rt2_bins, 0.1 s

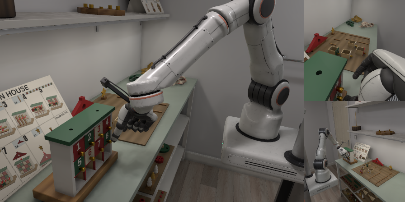R 544 286 1000, 44 -1 -90, -1 -100 0, 33, tips 22 29 177, 21 104 178, 9 62 105, -14 57 94, -31 56 85. Base. Camera 232 948 1427, 27 -88 -38, -94 -32 7

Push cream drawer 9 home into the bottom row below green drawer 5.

0 126 115 128 128 128 127 195 128 128 128 128 128 128 128 128 128 128 128 128 128 128 128 128 128 128
